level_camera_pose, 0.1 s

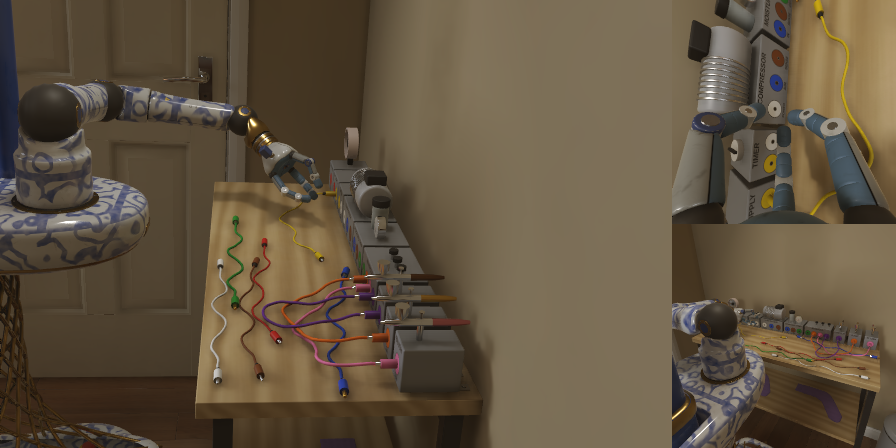R -23 582 1746, 69 53 -50, -43 85 31, 24, tips 0 -32 146, 12 7 147, -12 7 147. Base. Camera 660, 2 35 94, 100 -6 0
R494645686569553450457585531024t500500500i500500500m500500500 B500500500

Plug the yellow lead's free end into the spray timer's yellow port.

R494646678559556442460583539023t500501500m500500499
